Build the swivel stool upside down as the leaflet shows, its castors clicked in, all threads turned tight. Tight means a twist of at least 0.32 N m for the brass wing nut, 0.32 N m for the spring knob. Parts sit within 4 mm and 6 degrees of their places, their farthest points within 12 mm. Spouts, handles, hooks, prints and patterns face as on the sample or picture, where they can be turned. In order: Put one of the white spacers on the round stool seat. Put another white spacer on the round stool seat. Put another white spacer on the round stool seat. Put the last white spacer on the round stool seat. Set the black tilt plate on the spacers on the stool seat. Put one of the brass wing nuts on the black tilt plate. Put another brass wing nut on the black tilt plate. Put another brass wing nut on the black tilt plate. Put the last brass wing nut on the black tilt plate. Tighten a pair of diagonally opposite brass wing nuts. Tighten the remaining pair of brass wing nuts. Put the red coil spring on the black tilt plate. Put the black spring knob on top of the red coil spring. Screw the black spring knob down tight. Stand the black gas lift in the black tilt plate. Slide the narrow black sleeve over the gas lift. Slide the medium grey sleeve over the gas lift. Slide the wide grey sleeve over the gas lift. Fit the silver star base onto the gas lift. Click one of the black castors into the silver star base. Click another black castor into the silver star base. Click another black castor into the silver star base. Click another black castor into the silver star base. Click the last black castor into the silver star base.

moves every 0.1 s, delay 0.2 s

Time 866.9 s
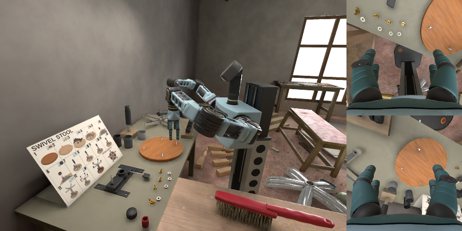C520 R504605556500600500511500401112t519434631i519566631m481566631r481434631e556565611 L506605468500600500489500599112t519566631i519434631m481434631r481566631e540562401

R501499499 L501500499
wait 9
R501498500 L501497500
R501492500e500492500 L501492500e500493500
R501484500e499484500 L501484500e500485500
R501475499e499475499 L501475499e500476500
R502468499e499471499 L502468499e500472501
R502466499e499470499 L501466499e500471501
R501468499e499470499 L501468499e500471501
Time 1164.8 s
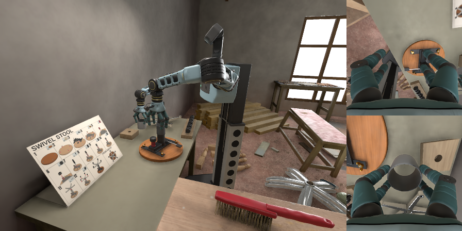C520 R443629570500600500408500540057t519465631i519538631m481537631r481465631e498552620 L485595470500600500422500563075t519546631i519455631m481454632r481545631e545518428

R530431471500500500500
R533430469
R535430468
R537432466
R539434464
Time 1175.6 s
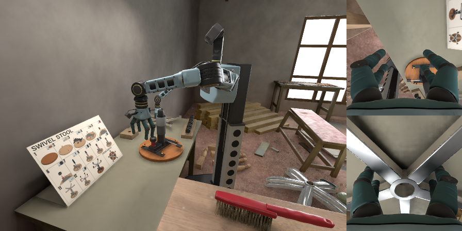C520 R467662658500600500476500597112t518433631i519568630m481566631r481434631e524555656 L469595442500600500422500563075t519546631i519455631m481454632r481545631e542522428

Rm500496500r500504500
Rm500496500r500504500
Rm500496500
Rm500497500r500503500
Rm500497500r500503500
Rm500497500r500503500
Rm500497500r500503500
Rm500497500r500503500
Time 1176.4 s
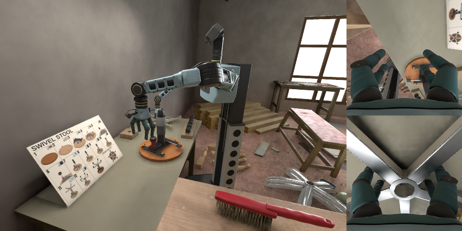C520 R467662658500600500476500597112t518433631i519568630m481554632r481445632e524555656 L469595442500600500422500563075t519546631i519455631m481454632r481545631e542522428

Rm500497500r500503500
Rm500497500r500503500
Rm500497500r500503500
Rm500497500r500503500
Rm500497500r500503500
Rm500497500r500503500
Rm500497500r500503500
Rm500496500r500503500
Rr500503500
Rm500496500r500503500
Rm500496500r500504500
hold
Rm500496500r500504500
Rm500496500r500504500
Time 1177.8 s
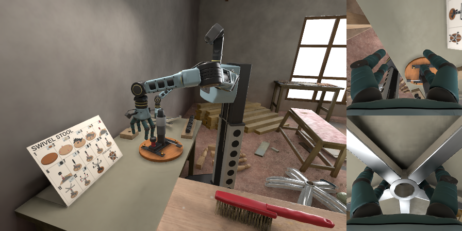C520 R467662658500600500476500597112t518433631i519568630m481543632r481456632e524555656 L469595442500600500422500563075t519546631i519455631m481454632r481545631e542522428

Rm500496500r500504500
Rm500496500r500504500
Rm500496500r500504500
Rm500495500r500504500
Rr500504500
Rr500504500
Rm500500499r500504500
hold
Rr500500499
Rt500515504i500477506m500480497r500519496
Rt500530505i500453505m500460488r500539487
Rt500542504i500436499m500449477r500551477
Rm500450476r500551476
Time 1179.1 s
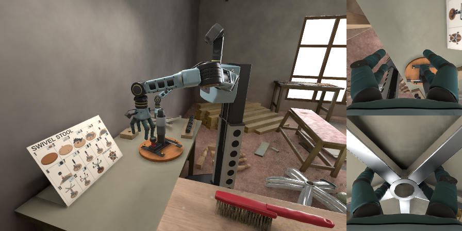C520 R467662658500600500476500597112t518436631i519565631m481536631r481464631e524555656 L469595442500600500422500563075t519546631i519455631m481454632r481545631e542522428

Rm500450476
Rm500451477
Rr500549477
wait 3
R501500500
R501496500
R501490499i499443498m499451478
R501483499
R501475498500501500500
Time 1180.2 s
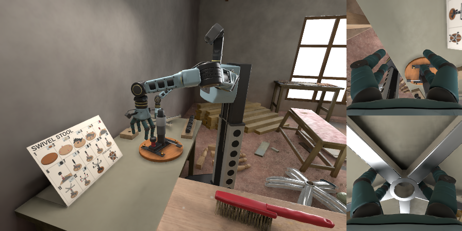C520 R467661658499600500476500597104t517441632i519560633m481535631r481465631e525555656 L469595442500600500422500563075t519546631i519455631m481454632r481545631e542522428

R502470492t503535503i499444498m499451478r499549478
R503465485i499444498m499451478r499549478
R503461474500502500500i499444498m499451478r499549478
R504458465500502500500i499444498m499451478r499549478
R505455457500503500500i498444498m499451478r499549478
